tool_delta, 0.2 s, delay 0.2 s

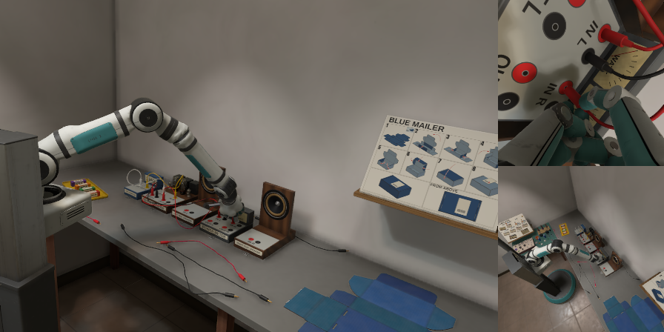R -4 707 1504, 16 76 63, 70 -54 47, 22, tips 0 24 110, 9 -2 143, -16 -19 81, -5 8 143, -16 -5 147. Base. Camera 787, 3 30 95, 100 -9 0

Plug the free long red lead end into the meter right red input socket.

R493488511500500500486t500505490i490505493m503502512r508491493l500500500
